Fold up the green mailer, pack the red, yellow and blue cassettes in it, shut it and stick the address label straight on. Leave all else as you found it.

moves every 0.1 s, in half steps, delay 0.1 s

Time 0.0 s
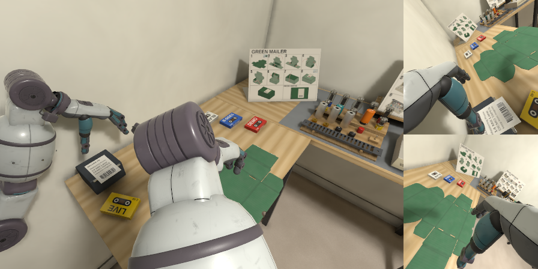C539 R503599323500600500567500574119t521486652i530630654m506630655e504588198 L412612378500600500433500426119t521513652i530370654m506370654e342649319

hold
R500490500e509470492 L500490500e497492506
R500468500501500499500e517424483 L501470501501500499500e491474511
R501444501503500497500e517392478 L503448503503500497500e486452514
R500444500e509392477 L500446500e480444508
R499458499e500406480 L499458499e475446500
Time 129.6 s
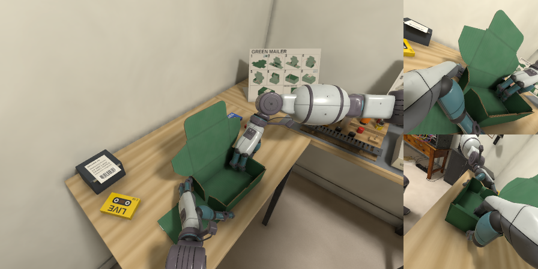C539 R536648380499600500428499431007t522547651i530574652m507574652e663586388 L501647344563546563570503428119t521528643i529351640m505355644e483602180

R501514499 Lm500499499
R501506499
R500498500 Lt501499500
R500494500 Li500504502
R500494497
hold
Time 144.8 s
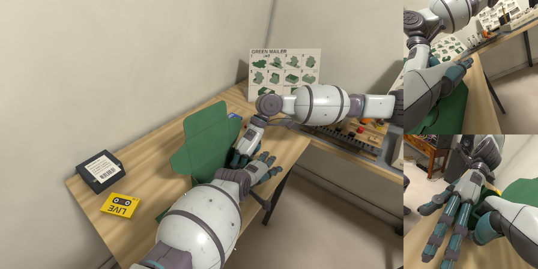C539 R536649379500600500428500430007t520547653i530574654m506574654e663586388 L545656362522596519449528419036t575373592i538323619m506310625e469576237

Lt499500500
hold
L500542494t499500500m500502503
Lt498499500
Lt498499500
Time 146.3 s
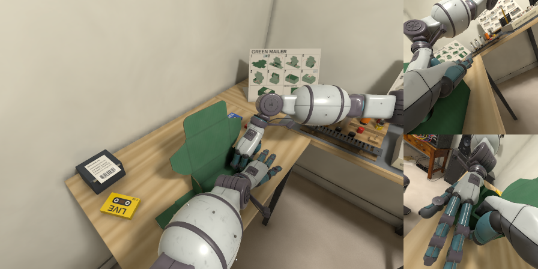C539 R537649379500600500428500430007t521547653i530574654m506574654e663586388 L545656365521593531449537423034t573372592i538323619m506313628e470580235

L507540499502496487500t501500500i499500500m500499499
Rt501503499
Ri500497499 Lt496499500
Lm500499499
L509538497500496486500t495498500
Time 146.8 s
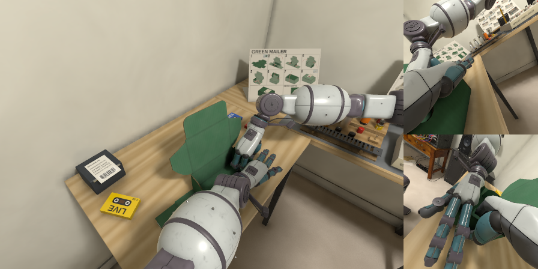C539 R537649379500600500428500430007t522547653i530574654m506574654e663586388 L544657365519593531447537423036t577374591i537322619m506312627e470579236

L513536493494496480500m500499499
L516532487486496474500t493497500m500499499
L517530486483496472500t497499500i500501501
L519530485483496472500t497500500
L511532489489500480500t498500500
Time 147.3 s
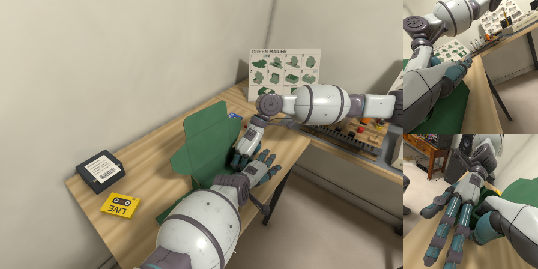C539 R537649379500600500428500430007t522547653i530574654m506574654e663586388 L546656364526593525452535420035t571371592i537323619m507309624e469577236

L510534490490500484500t497500500
L507536493t501500500i500499499m499502503
Lt503501500m499503504
Lt504501500
Lm500503503
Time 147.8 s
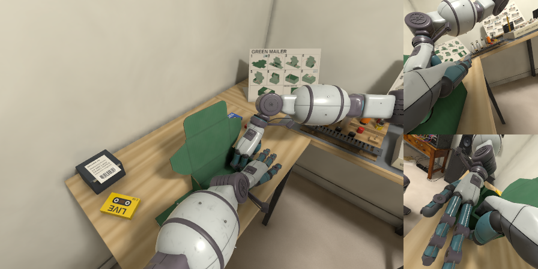C539 R537649379500600500428500430007t522547653i530574654m506574654e663586388 L547656363532592522454535419036t570372592i537323619m506308624e470580235

Lt503500500m500503503
Lm500503503
Lt501500500
Lt497499500m499502503
Rt500504499i500496499m499499501 L504534493m499502503
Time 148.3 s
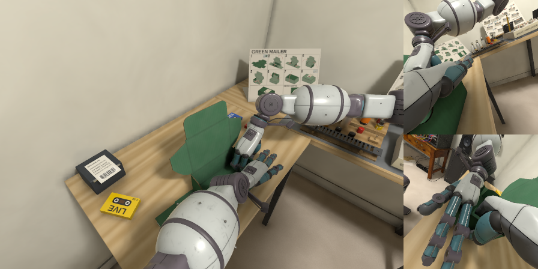C539 R537649379500600500428500430007t522547653i530574654m506574654e663586388 L547656363532592522453535419035t574373592i537322619m506311626e470580235

Rt500505499 L504524493t497499500
Rt500505498m500499500 L506512494m500503503
Rt500505498i500495498 L506498494e501502496
Rm500498499 L507484496
Ri499495499 L511476503t501500500
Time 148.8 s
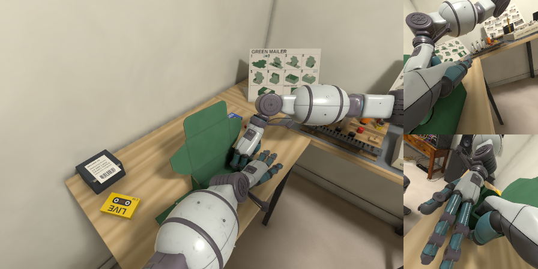C539 R536649380500600500428500430006t523547652i530574654m506574654e664586388 L548655362534592520454535418033t571372592i537322619m506313628e470580235

L514478509m500499499
L515488516m500498498
L515498519t501500500
L515508516
L511516511t499500500
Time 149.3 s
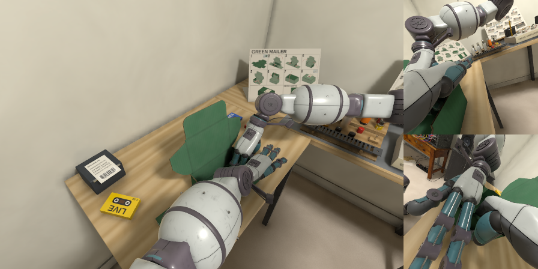C539 R536649380500600500428500430006t522547653i529573654m506573654e663586388 L552651365535592520455535418035t574372592i537322619m506311626e470577239

L506522506t496499500
L501522501
L500520500t494498500
L501518499t497498500
L501514499t498499500
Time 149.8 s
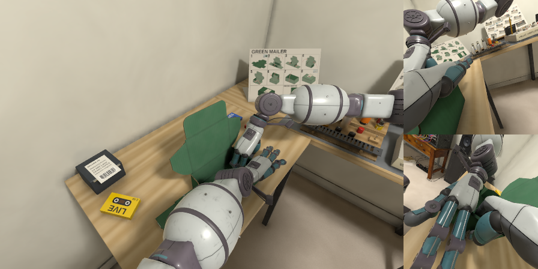C539 R536649380500600500428500430006t522547653i529573654m506573654e663586388 L552655367535591520455535418035t572372592i537322619m506311626e472581240

Lt501500500
Lt502501500
Lt501501500
hold
hold
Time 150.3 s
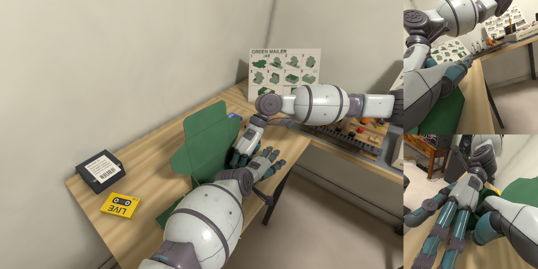C539 R536649380500600500428500430006t522547653i529573654m506573654e663586388 L552655367534592521455535418035t572372592i537322619m506311626e472581240

L501514499
L501520499e504508501
L503524497e504510501
L503526497e507516499
L503530497
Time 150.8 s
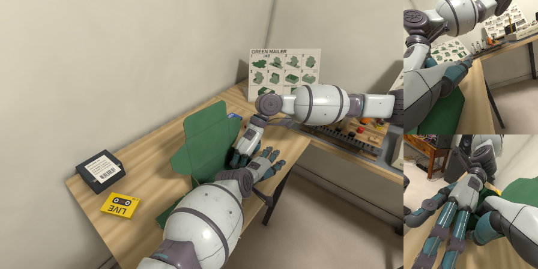C539 R536649380500600500428500430006t521547653i529573654m506573654e663586388 L552656367534592521455536418035t572372591i537322619m506311626e472580241

L503532497
Lt503501500
L506532497
hold
Lt502500500
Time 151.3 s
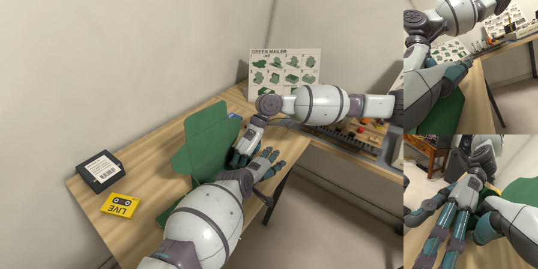C539 R536649380500600500428500431006t521547653i529573654m506573654e663586388 L552656367533592522454536418036t574373591i537322619m506311626e472580241

hold
Lt499499500
Lt496498500
hold
L504528496t498500500
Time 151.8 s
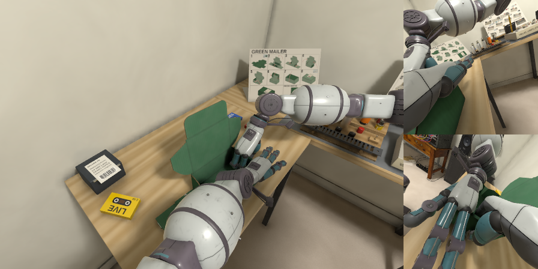C539 R536649380500600500428500431006t521547653i529573654m506573654e663586388 L552656367533592522454536418035t574372591i537322619m506311626e472580241

L504510493
L506490489t498499501
L502472482496500499500t499500500
L495456472497502503500
L478448449496504510500t501500500e465432473
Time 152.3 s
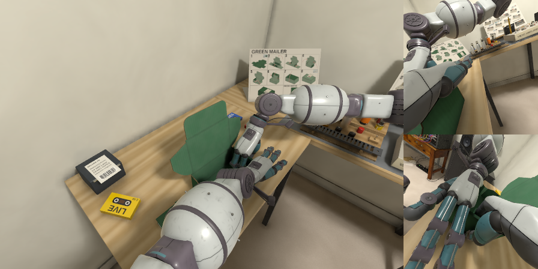C539 R536649380500600499428500430006t522547652i529573654m506573654e663586388 L552652364533592519454533418035t571372592i537322619m506311626e470577240

L465450428493504516500t501500500
L450452418494506517500
L440458416494508514500
L428462422496510510500
L421466426499510507500e478456412
